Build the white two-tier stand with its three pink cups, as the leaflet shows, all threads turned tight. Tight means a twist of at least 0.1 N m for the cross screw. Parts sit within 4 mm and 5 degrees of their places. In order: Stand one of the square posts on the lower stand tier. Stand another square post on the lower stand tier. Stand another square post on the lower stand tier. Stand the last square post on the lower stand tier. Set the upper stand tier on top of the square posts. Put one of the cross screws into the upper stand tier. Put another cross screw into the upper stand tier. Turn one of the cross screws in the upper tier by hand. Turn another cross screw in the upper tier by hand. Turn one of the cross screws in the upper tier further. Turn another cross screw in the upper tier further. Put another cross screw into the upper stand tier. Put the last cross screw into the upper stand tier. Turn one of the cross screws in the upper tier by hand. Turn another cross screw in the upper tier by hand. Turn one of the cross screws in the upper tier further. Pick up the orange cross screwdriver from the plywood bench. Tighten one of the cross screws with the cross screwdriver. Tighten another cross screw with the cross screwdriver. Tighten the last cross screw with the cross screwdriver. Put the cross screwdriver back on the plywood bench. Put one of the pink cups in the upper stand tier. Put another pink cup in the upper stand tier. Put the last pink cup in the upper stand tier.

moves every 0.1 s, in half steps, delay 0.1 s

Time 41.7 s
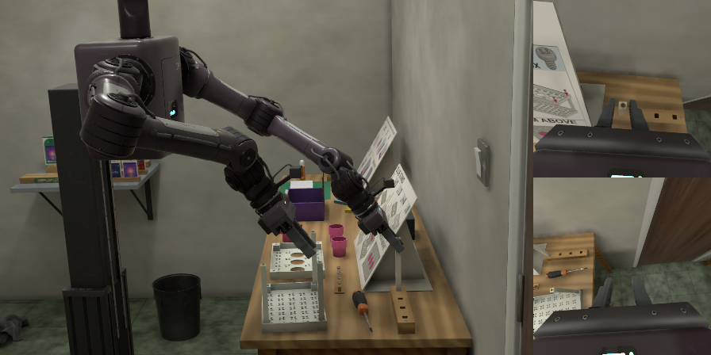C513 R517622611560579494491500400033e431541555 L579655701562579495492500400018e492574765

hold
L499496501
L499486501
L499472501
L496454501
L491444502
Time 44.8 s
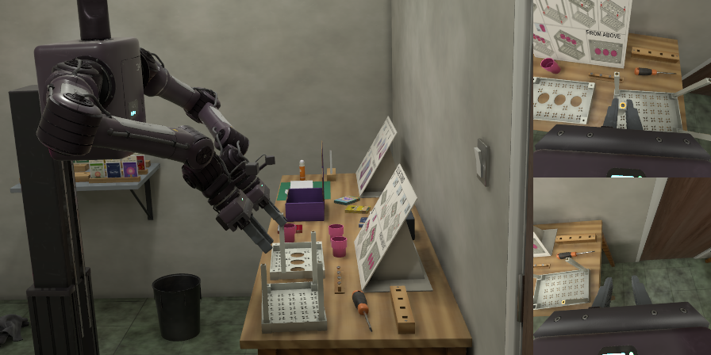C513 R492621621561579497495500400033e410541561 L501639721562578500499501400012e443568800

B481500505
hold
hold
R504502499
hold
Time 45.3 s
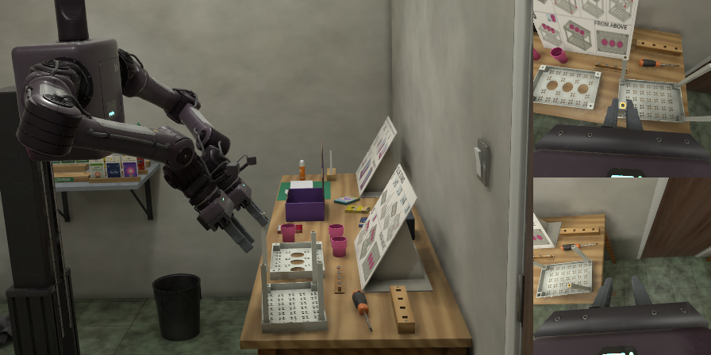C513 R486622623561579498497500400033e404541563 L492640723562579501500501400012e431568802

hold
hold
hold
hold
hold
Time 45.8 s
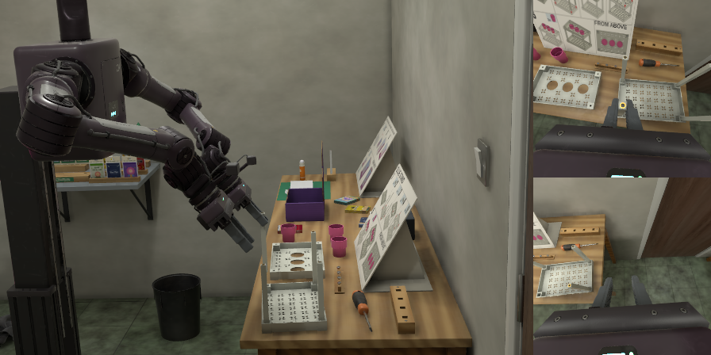C513 R485622623561579498497500400033e403541562 L491640723562579501500501400012e431568802

hold
L496508501
L493518501
L496524501
L496526498
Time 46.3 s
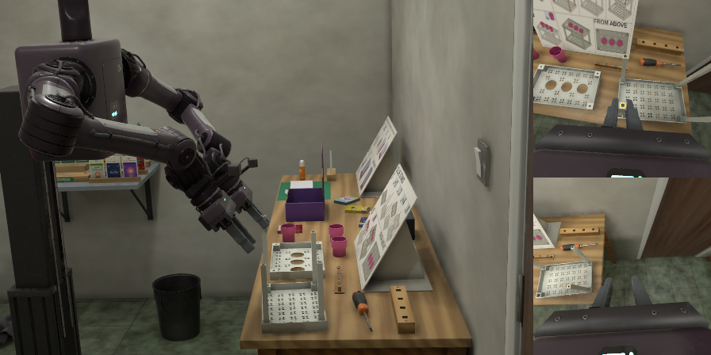C513 R485622623561579498497500400033e403541562 L492642723562579501501501400012e432568802

L497528500
L497526500
L497522500
L497518503499500499500
L497518503
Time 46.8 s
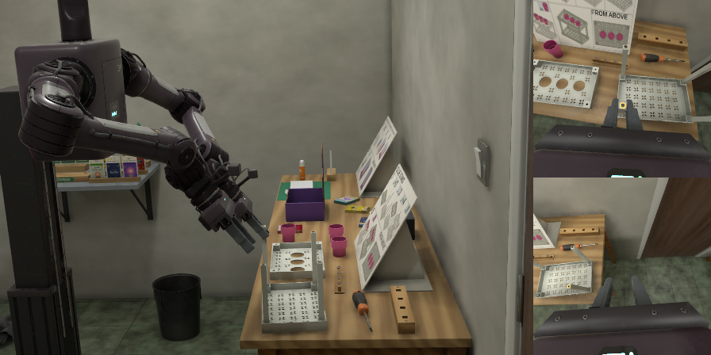C513 R485622623561580498497500400033e403541562 L492649723562579501500501400012e434568800

L499520501
L497522500
L497518500
L499510501
hold
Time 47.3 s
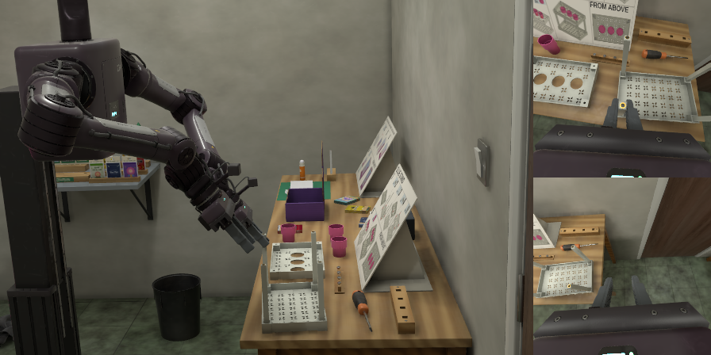C513 R485622623561579498497500400033e403541562 L492655723562579500500500400012e435568799

hold
L497504503500500500521
hold
hold
hold
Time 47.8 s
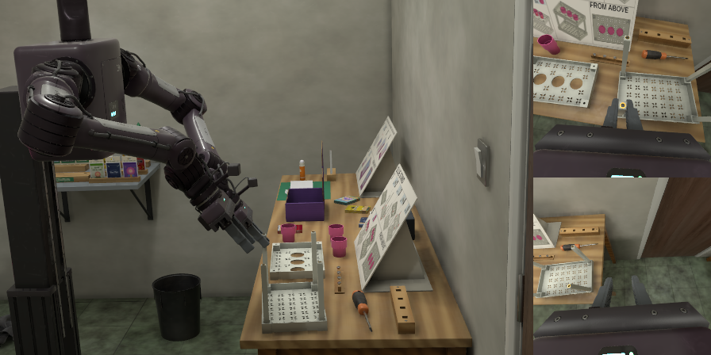C513 R485622623561579498497500400033e403541562 L492655723562578500501500400012e435568799

hold
L497498500
L494490500
L492478500
L486460502
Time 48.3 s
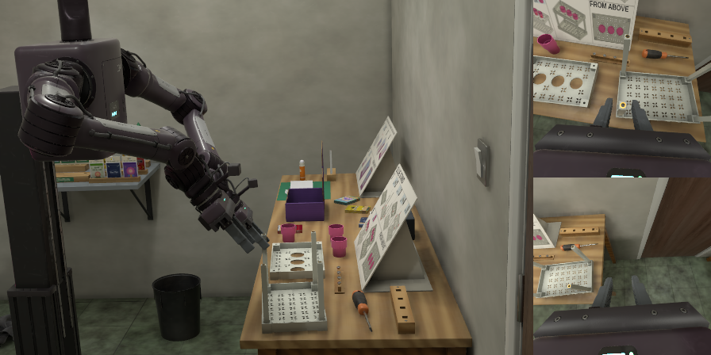C513 R485622623561579498497500400033e403541562 L491655723562578500500500400033e435568799

L478444506
L475444520
L478462547
L480478573
L479486593500502500500
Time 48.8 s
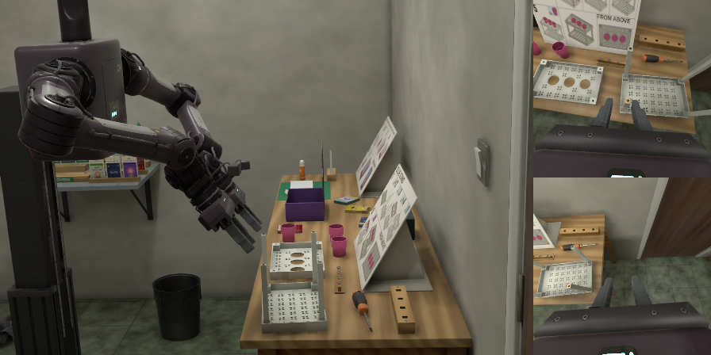C513 R485622623561579498497500400033e403541562 L487643728562578501501500400033e429563807

L486494603
L498508605499502499500
L513522600
L526536593
L536544587501500499500
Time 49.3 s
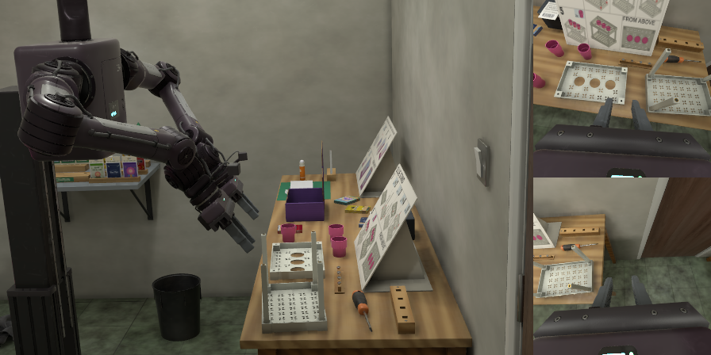C513 R485622624561579498497500400033e403541562 L485644755562578499499500400033e414547818

L539546584500502497500
L539548584500502497497
L537548585
L537546582
L539544584
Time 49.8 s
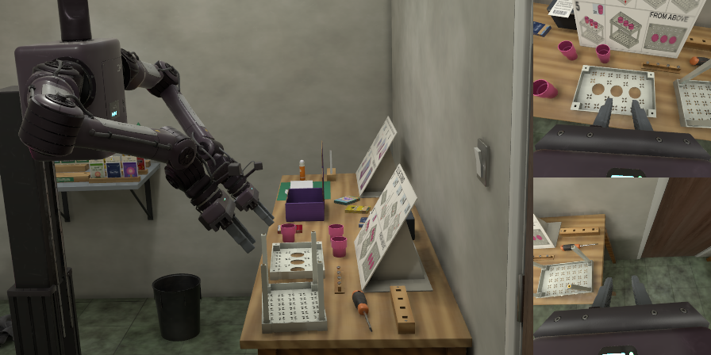C513 R485622624561579498497500400033e403541562 L496657778563577499498500400033e413548818

L539546584500502500500
L539548584
L538546580500500497500e536532478
L535542577e537536475
L530532565501500499500
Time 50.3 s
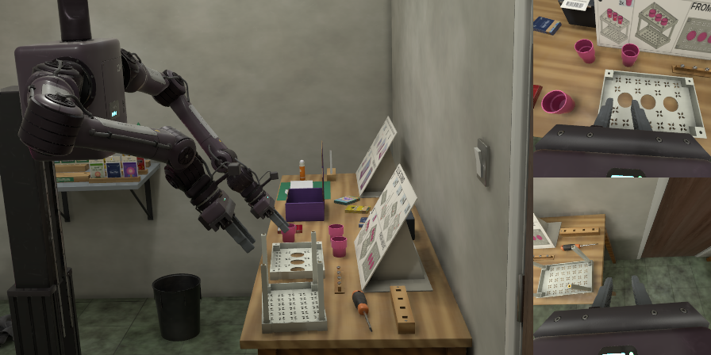C513 R485622624561579498497500400033e403541562 L507669799564577498497500400032e419555814

L516524545
L509512524
L502502509501500499500
hold
hold
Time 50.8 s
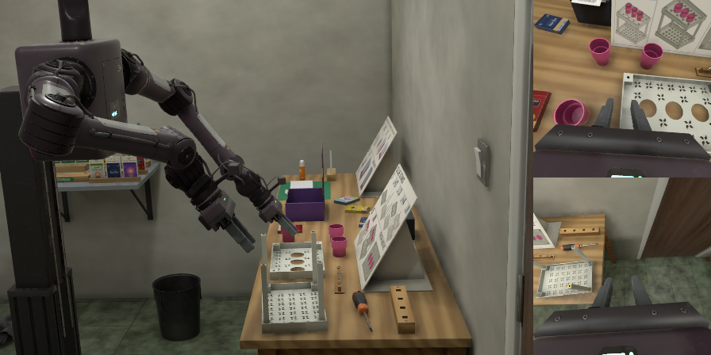C513 R485622624561579498497500400033e403541562 L513677812564577498497500400030e424561810

hold
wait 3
L497496497
hold
hold
hold
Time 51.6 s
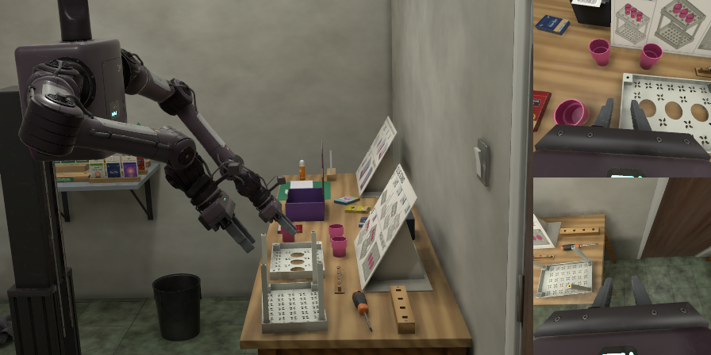C513 R485622624561579498497500400033e403541562 L513676812564577498497500400030e424561810

L501508499
L503518497
L504524496
L506528497500502500500
L507530499
L506526500
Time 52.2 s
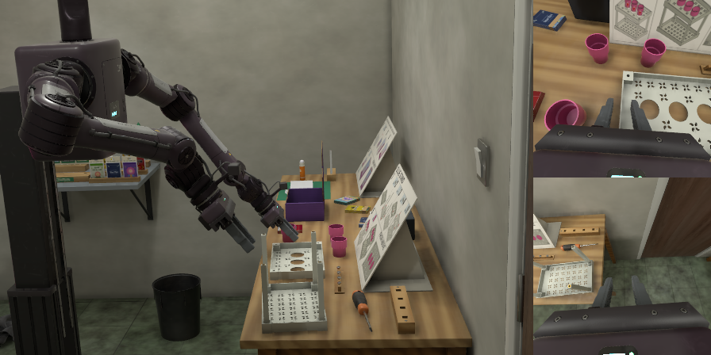C513 R485622624561579498497500400033e403541562 L514682812564577498496500400030e426566806

L504520499
L501514499
L500506497
hold
L497498500
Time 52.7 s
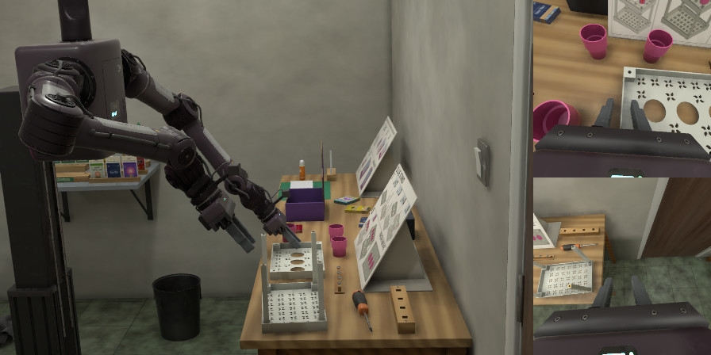C513 R485622624561579498497500400033e403541562 L516687812564577497496500400030e428572802

L497498500500500500469
hold
hold
hold
hold
hold
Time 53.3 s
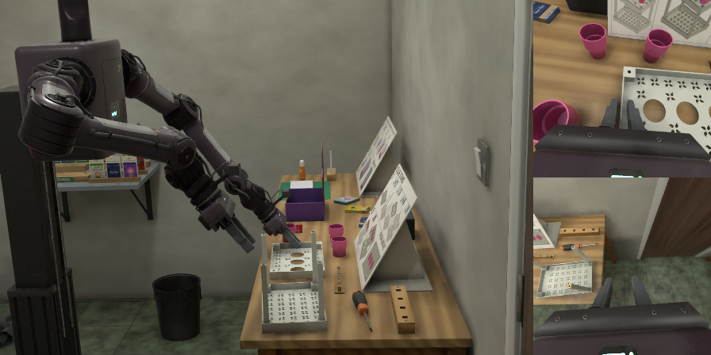C513 R485622624561579498497500400033e403541562 L516688812564577497496500400009e428572801

hold
hold
L497496500
L497484500
L499468499
L499452496
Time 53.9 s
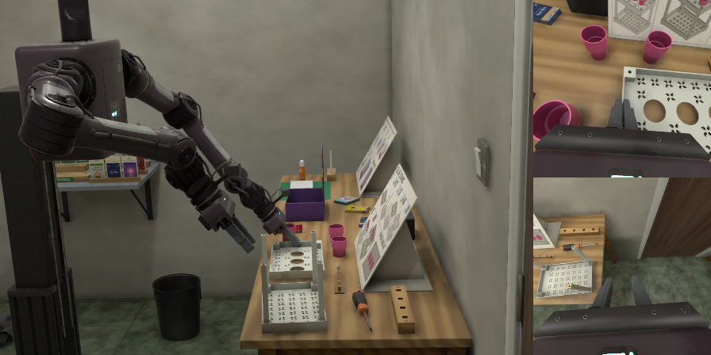C513 R485622624561579498497500400033e403541562 L516686812564577498496501400002e428571802

L498440491
L497428481
L497418470
L496412463497498500500
L495412462
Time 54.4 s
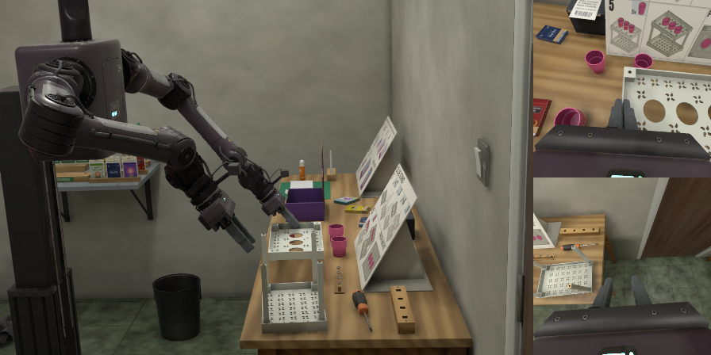C513 R485622624561579498497500400033e403541562 L516667808564577498496501400002e423557812

L495412462
L496412460
L495414459
L495414456500498500500
L494422446
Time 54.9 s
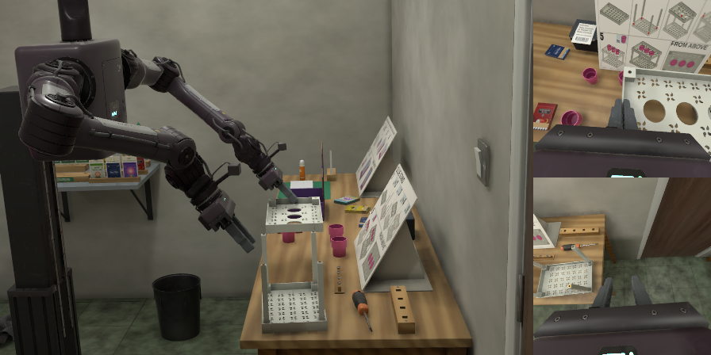C513 R485622624561579498497500400033e403541562 L515646798564577498497500400002e414544819

L493430433
L492444423
L491458416499498499500
L491474410
L490486406
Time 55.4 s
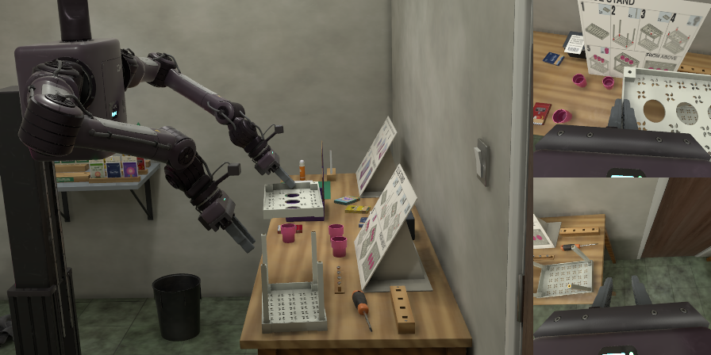C513 R485622624561579498497500400033e403541562 L513629777565576500499501400002e412541820

L490496406e548520481
L490502406497500500500e553522475
L490508406
L489518407
L489522407499500501500
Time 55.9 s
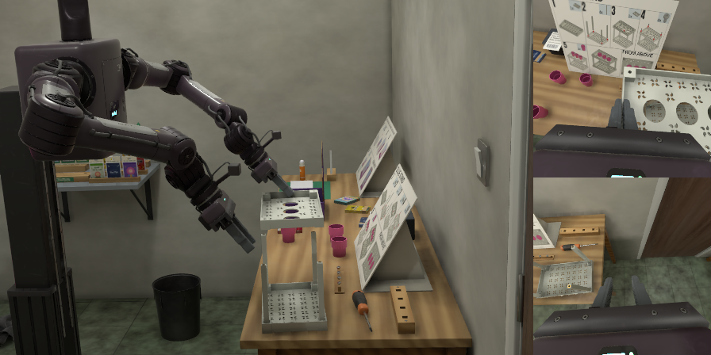C513 R485622623561579498497500400033e403541562 L510630752565576500499500400002e424547815

L490526412
L491532416
L489534423497498500500
L490528442
L493518463e525516471
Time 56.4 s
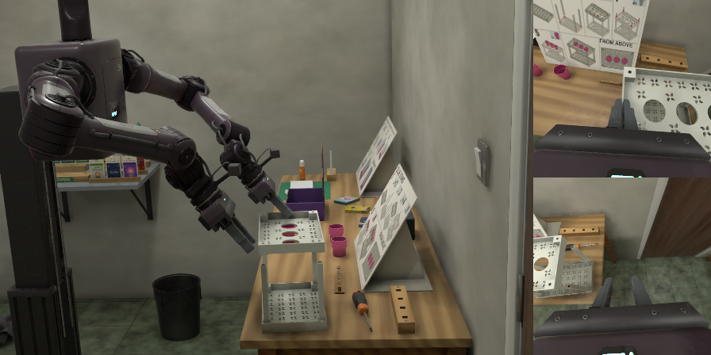C513 R485622623561580498497500400033e403541562 L508638729564577500500500400002e438558803

L495508483
L497500497
hold
hold
hold
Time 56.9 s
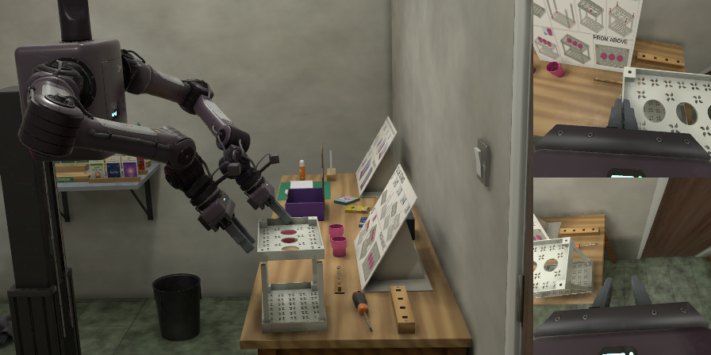C513 R485622623561579498497500400033e403541562 L508640725564577500500500400002e441560799

hold
L499506501499500499500
L498512504497500497500
L497514503
L499512501
L496514498
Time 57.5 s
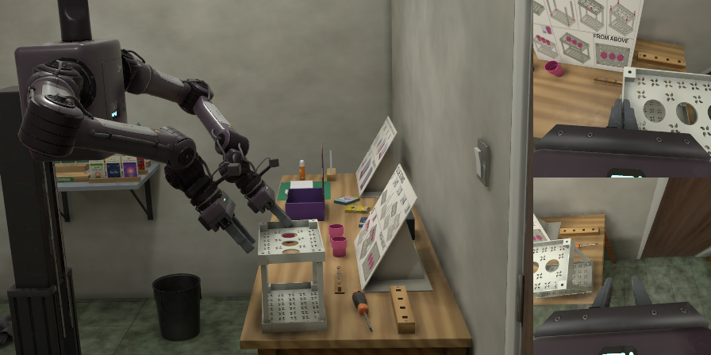C513 R485622623561579498497500400033e403541562 L508643726565576500500499400002e440561799

L497514500
L497516500
L497516500
L497516500
L499514501
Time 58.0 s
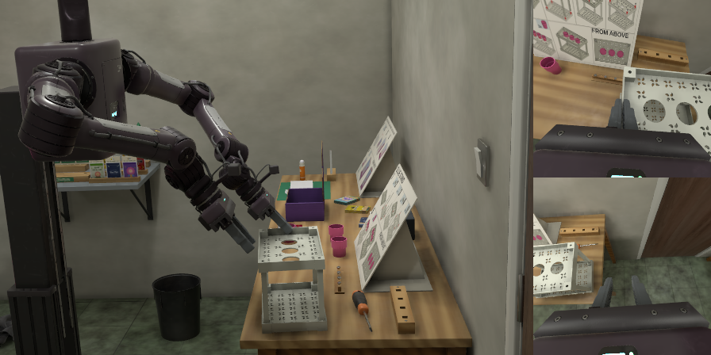C513 R485622623561579498497500400033e403541562 L508648726565576499500499400002e441562798

hold
hold
L499502501500500500528
L499502501
hold
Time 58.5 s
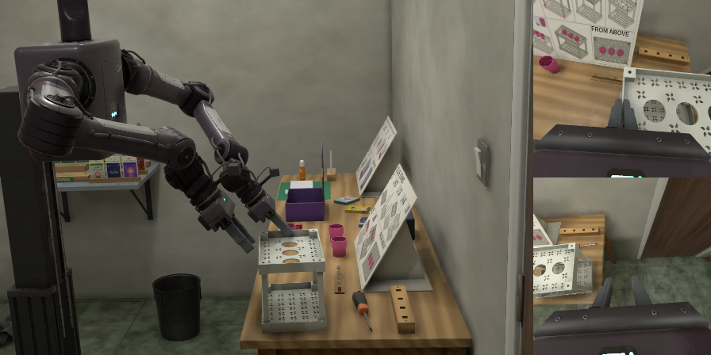C513 R485622623561579498497500400033e403541562 L508649726565576499500499400002e441562798

hold
hold
hold
L497494500
L497484500
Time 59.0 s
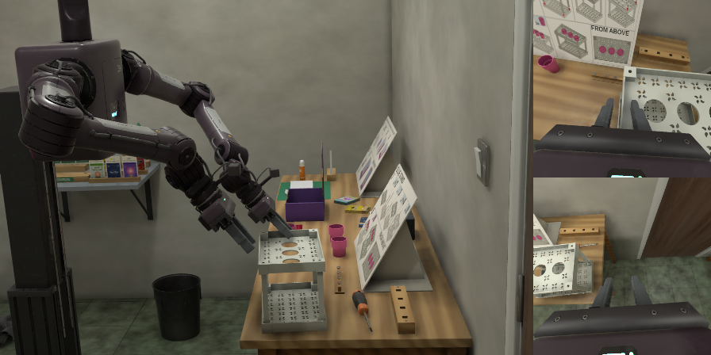C513 R485622623561580498497500400033e403541562 L508650726565576499500499400030e441563798

L496470501
L489454502499498501500
L476446503496494504497
L456464511484480512500
L440486517474464521500
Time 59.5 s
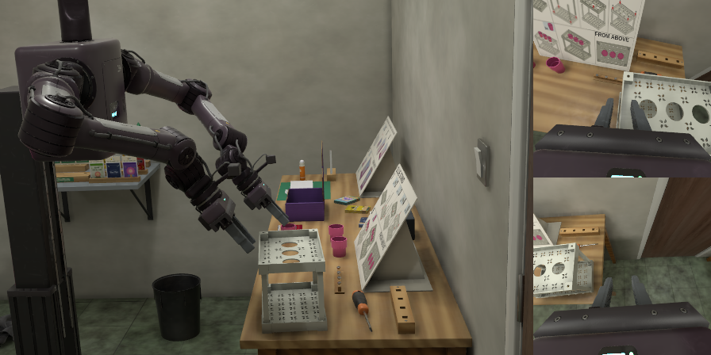C513 R485622623561579498497500400033e403541562 L504639726563578499504495400030e439561801

L431500520469454526500
L430506521469448528496e487514501
L431512520472446531500e494512497
L435518518475444531500e497512494
L440526514477442529500
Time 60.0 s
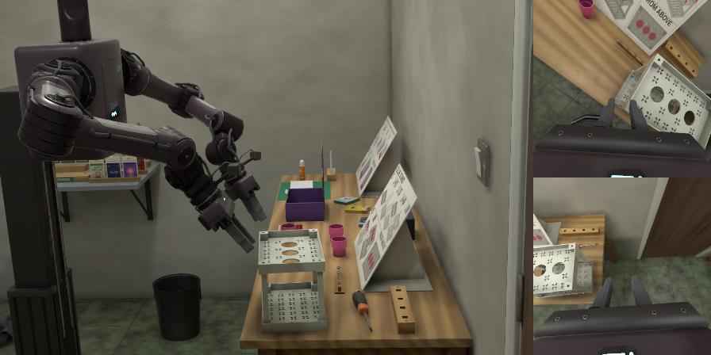C513 R485622623561579498497500400033e403541562 L487640731542591499551476417026e433564803

L444534513480442529497
L450542513483442529500
L457548512486442529500
L463556510490442528500
L466558507493442528500
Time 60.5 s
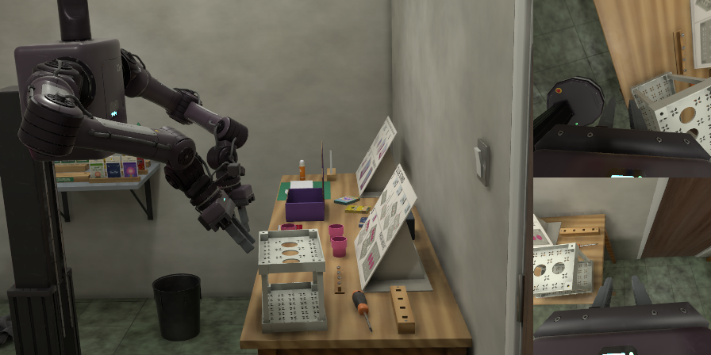C513 R485622623561579498497500400033e403541562 L473651735516599500591485461023e432568802

L473548506496454522500e512514481
L480532505498468515497e518500487
L491514502500482508497e513498491
L496504501500494503497
hold
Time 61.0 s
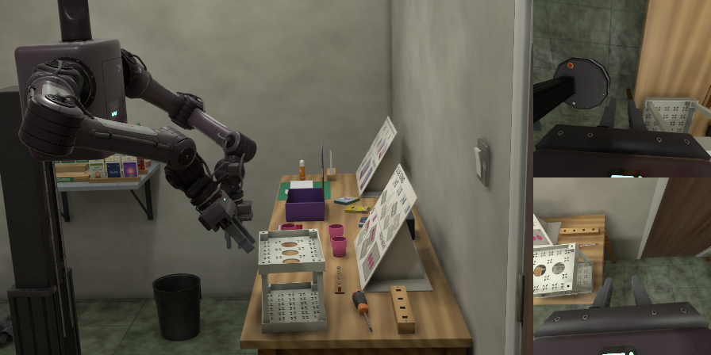C513 R485622623561579498497500400033e403541562 L469661736500600500600500493020e434571798

hold
hold
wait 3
L497500503
hold
L499498501
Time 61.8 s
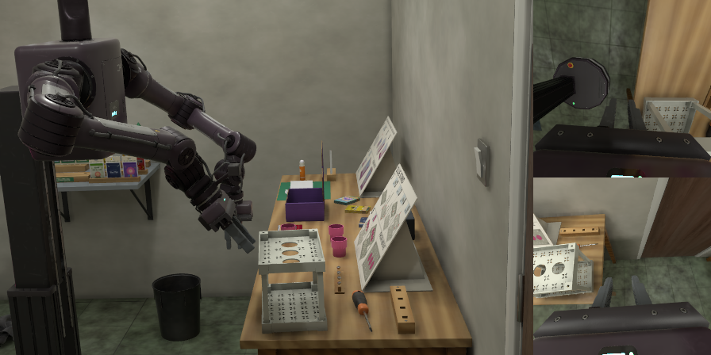C513 R485622623561579498497500400033e403541562 L468661736500600500600500493020e434571798

hold
hold
L499500501
B504503500
B512508500
B521514500
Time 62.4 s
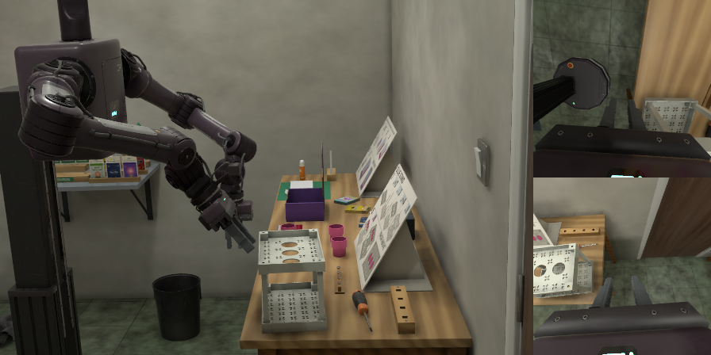C513 R486622624561579498497500400033e404541563 L469661736501600500600499493020e434571799

B528519500
B535524500
B540528500
B545531500
B547532499
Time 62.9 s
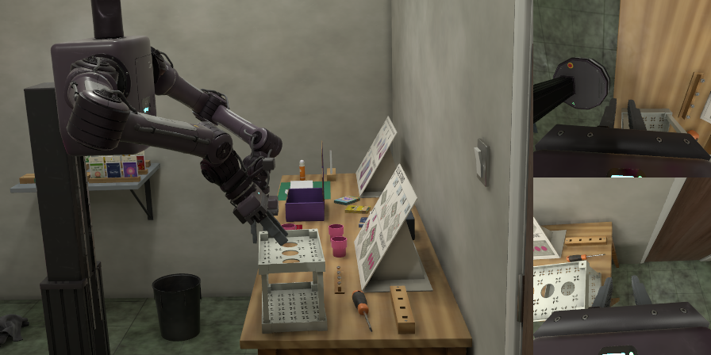C513 R503622633561580498497500400033e422541573 L487661746500600500600500493020e451571808

B548533499
B548533500
B546531500
B542529500
B538526500
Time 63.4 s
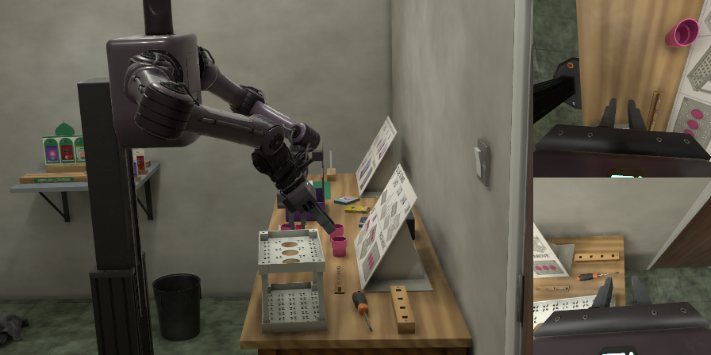C513 R533622651561580498497500400033e448541588 L517661763500600500600500493020e479571824

B532521500
B525516500
B516512500
B508506500
hold
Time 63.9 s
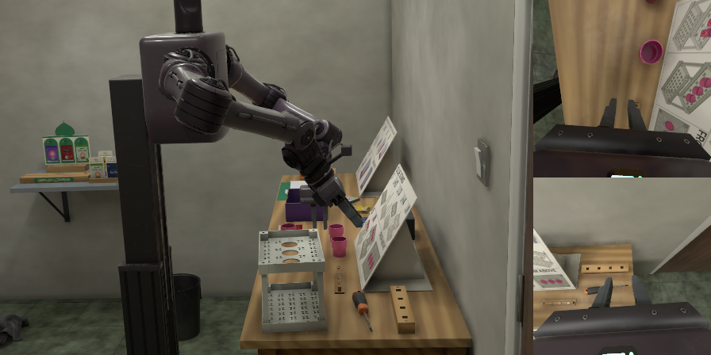C513 R548622659560580498497500400033e465541598 L532661772500600500600500493020e496571834

hold
hold
hold
hold
hold
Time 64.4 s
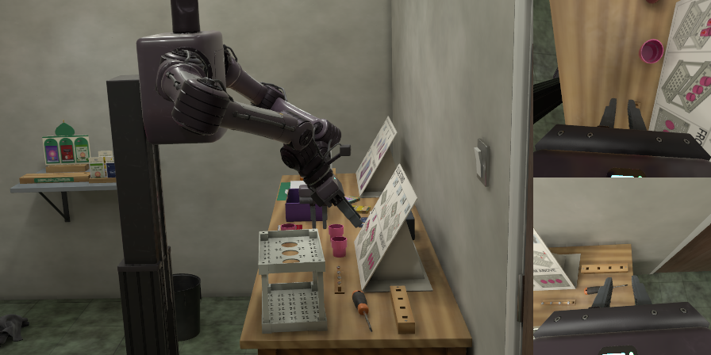C513 R547622658561579498497500400033e465541598 L531661771500600500600500493020e496571834

hold
hold
hold
L499500499
L503504492
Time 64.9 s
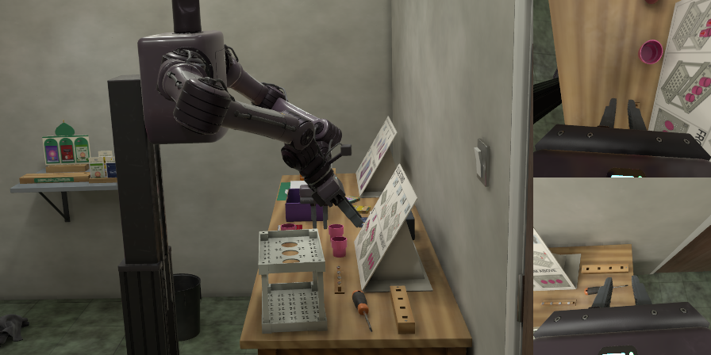C513 R548622659561579498497500400033e465541598 L531661772500600500600500493020e496571834

L509510483
L518520467
L526530452
L532538441
L535540438
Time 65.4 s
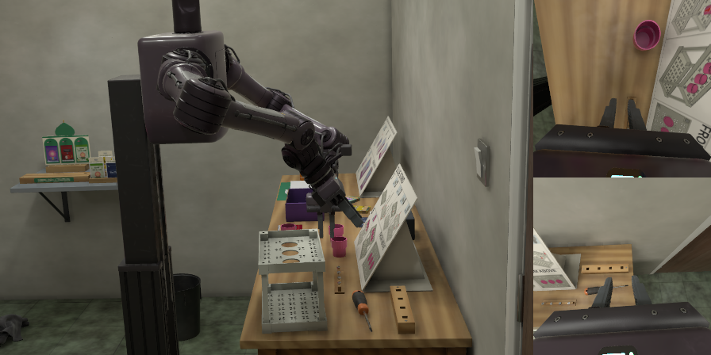C513 R548622659561579498497500400033e465541598 L535666765500600500600500493020e500575827

L529542449
L520542465
L508536482
L502524496
L499512501
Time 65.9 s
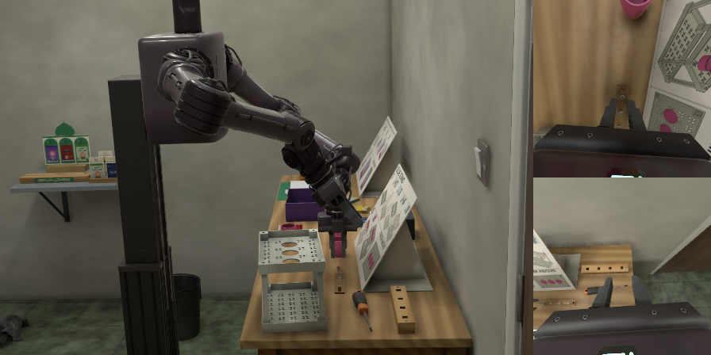C513 R548622659561579498497500400033e465541598 L542677752500600500600500493020e506582812

L497502503500500500500
hold
hold
L500508500
L499518501
L499520501
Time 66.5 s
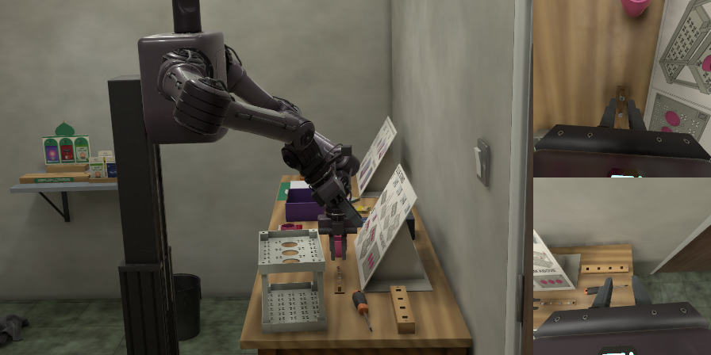C513 R548622659561579498497500400033e465541598 L543680752500600501600500493020e506582811

L499518501
L497518500
L496514501
L499508501
hold
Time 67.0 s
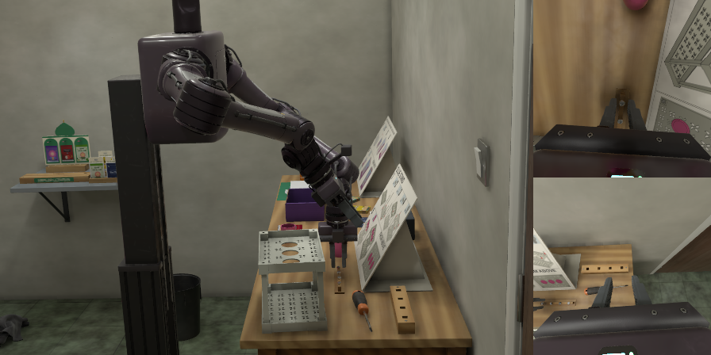C513 R548622659561579498497500400033e465541598 L543685752500600501600500493020e505584809

hold
L497498503500500500480
hold
hold
hold
hold
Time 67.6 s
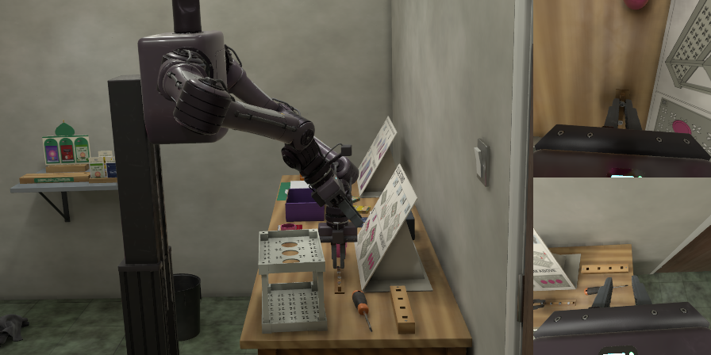C513 R548622659561579498497500400033e465541598 L542685752500600501600500493010e505584809

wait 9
R498500504
R499506514500498503500
R502516528498496507500 L499496501
R505532550495494513500 L499484501
R508548571494492517497 L500470503
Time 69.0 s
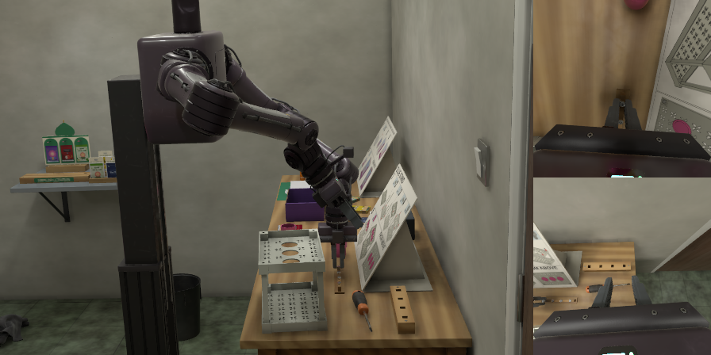C513 R548625663558582499499499400033e470542599 L542685752500600501600500493009e505584809

R509556584493490520500 L498454504499496499500
R509556587493490520500 L493438504500490500500
R507556588495490521500 L486418505500480500500e509478522
R506556587495490521497e584532589 L483404505500472500500e519460526
R508556585495488521500 L481398506499468501500e530444527
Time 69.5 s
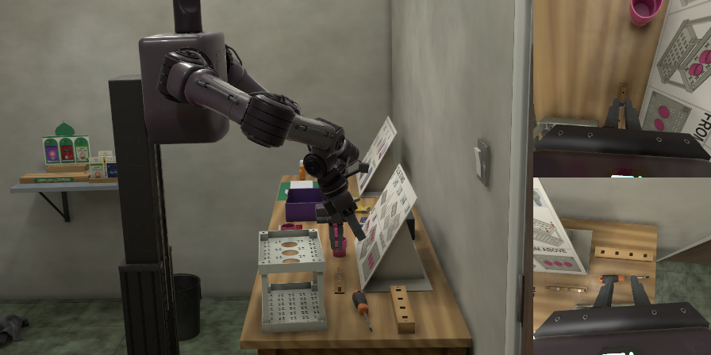C513 R551639683543590499508495400030e496552616 L541671753501600500600499501009e506580815

R508556585498488521500 L480398508500468503500e536432524
R506558587498488521500 L480398508501466501500e536426521
R503556586498488521496 L481396506501466501500e537412517
R489556586498488521500 L478396506500466503500e535400517
R476554584498486521500 L478396506500466503500e529394514
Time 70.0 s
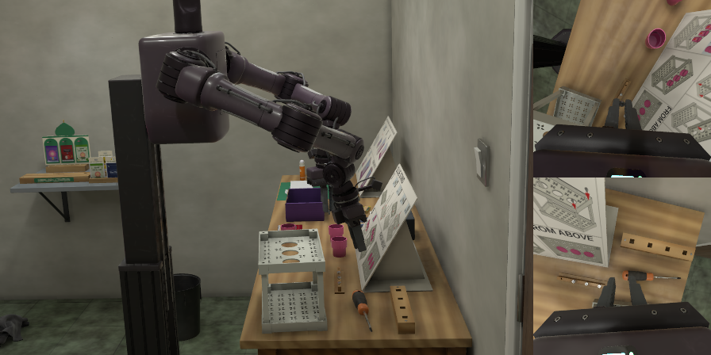C513 R554657710521598499521494402023e511561643 L537640755501600500594499534009e514561823

R461554579499486520500 L477398507501468501500e521392511
R450552573502488520500 L478396506501468501500e511396509
R448550561501490518500 L480396505500466503500
R457550548501492513497 L479396503500466503500e493400507
R475542529501494507500 L480396502501466501500e488398505
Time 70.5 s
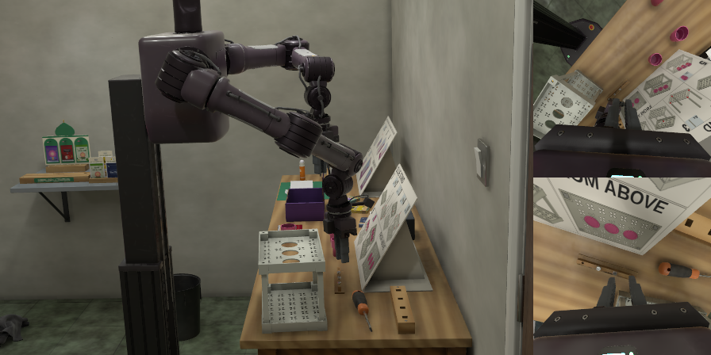C513 R543673730502600500533499406023e513570668 L531612757500600500579500562009e517534827

R490530509 L481396503501466501500e479404503
R497516500 L480400502501468501500e473416506
L482408501500472500500e469426504
L487432501499478501500e472442502
L490458501500486503500e479458500
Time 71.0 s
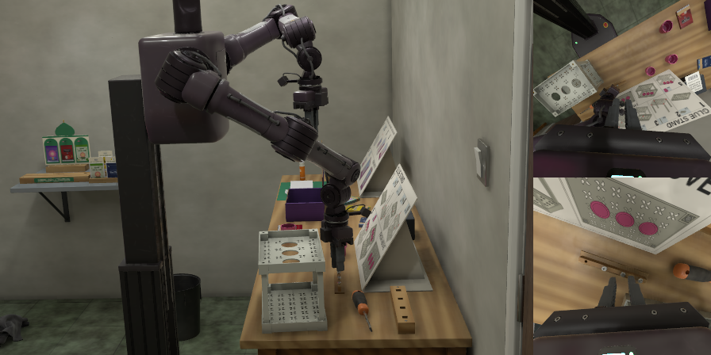C513 R541679732500600500535500406020e511573674 L527586759501600500558499582009e511509829

L494480500e490478498
L497492497
hold
R497498497
L497498497
